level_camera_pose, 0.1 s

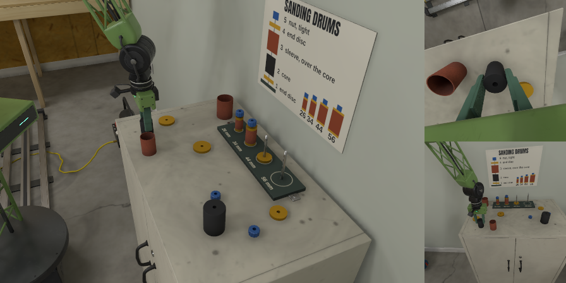R -205 621 931, 0 100 0, -39 0 92, 39. Base. Camera 656, 1 59 81, 100 -1 0
R449655483500600500461500592039 B500500500

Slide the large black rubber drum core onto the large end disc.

R449655483500600500461500592032
